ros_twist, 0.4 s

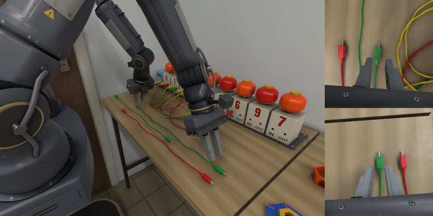R 448 -298 50, 1 -42 -91, -100 -2 0, 21. L 455 160 51, 2 42 -91, 100 -4 0, 21. Base. Camera 143 -515 379, 49 74 -46, 82 -57 -5

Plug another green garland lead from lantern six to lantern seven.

right_twist: {linear: {x: -0.001, y: -0.002, z: -0.002}, angular: {x: -0.01, y: 0.01, z: -0.05}}
right_gripper: {position: 0.021}
left_twist: {linear: {x: -0.001, y: 0.002, z: -0.003}, angular: {x: 0.00, y: 0.00, z: 0.04}}
left_gripper: {position: 0.021}
cmd_vel: {linear: {x: 0.000, y: 0.000}, angular: {z: 0.000}}
